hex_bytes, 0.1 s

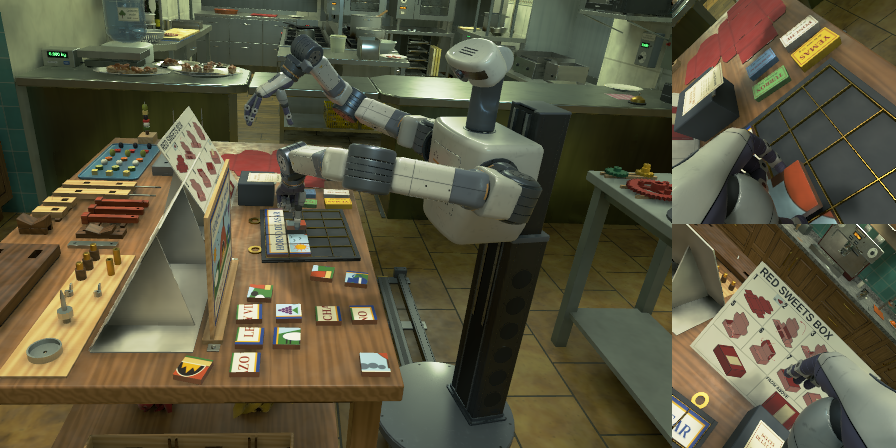R -168 388 1487, 0 100 0, -97 0 -23, 96, tips 15 -12 123, 21 106 124, 4 106 125, -13 107 122, -28 104 102. L -74 625 1328, 3 99 -16, 14 -16 -98, 32, tips 15 -14 124, 14 -78 125, 7 -45 63, -10 -43 56, -22 -42 51. Base. Camera 667, 3 43 90, 100 -6 0

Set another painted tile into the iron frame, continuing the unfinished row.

8008008008008008000008008008008008008008008008008008008008008008007F37F3834800800800D3D800800800800800800800800800800800800800800800800800800
